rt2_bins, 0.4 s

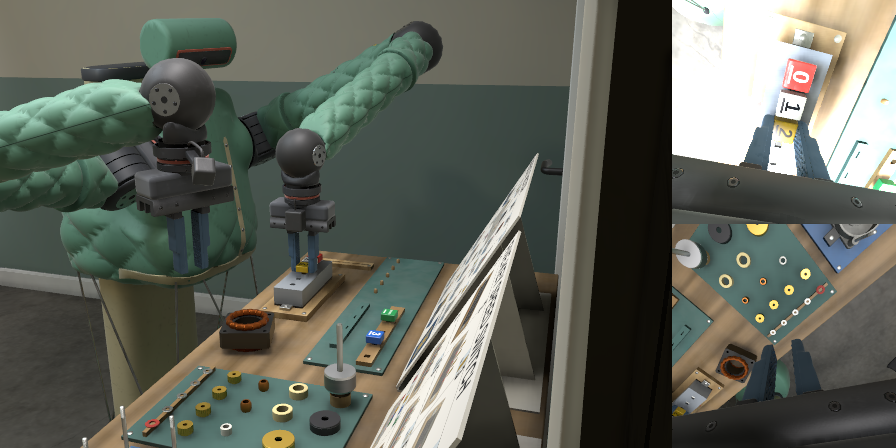R 658 -622 197, 0 0 -100, -29 -96 0, 18. L 570 -247 57, 0 0 -100, 97 23 0, 23. Camera 1260 -1221 491, -51 81 -29, 85 53 -1

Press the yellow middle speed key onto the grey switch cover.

0 128 128 128 128 128 128 213 128 128 129 128 128 128 176
